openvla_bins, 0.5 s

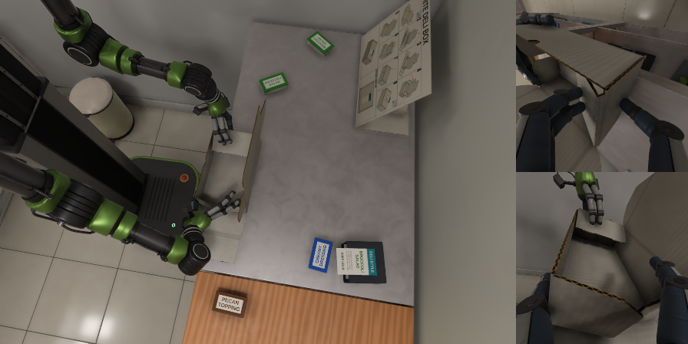R -141 69 1077, 44 -75 49, 83 13 -55, 126, tips 0 -77 145, 12 74 146, -12 93 136. L -102 -125 1130, 30 83 47, 18 -53 83, 49, tips 0 34 145, 12 -34 146, -12 -31 146. Base. Camera 1084, -2 -34 -94

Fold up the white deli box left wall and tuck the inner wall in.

128 128 128 128 128 128 255 128 128 128 128 128 128 128 128 128 129 129 137 158 131 128 51 128 125 127 128 130 128 128 130 128 128 128 128
